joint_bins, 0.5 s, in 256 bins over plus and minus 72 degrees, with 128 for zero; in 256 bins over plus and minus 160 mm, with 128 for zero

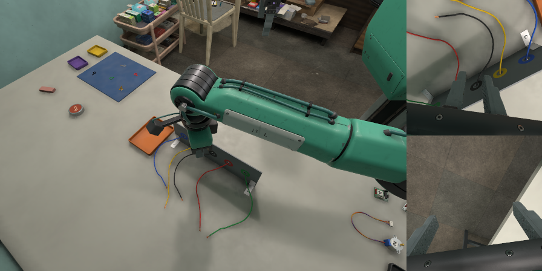R joints 107 31 -87 101 -74 99 -108, 548 -97 226, 0 0 -100, 0 100 0, 110. L joints 96 36 -93 59 94 -93 -143, 756 343 118, 1 -1 -100, 25 -97 1, 24. Torso joints 512. Camera 728 624 589, 3 -56 -82, -100 -3 -1

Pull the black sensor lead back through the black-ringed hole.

128 128 128 128 128 128 128 255 128 125 129 127 128 127 123 56 128
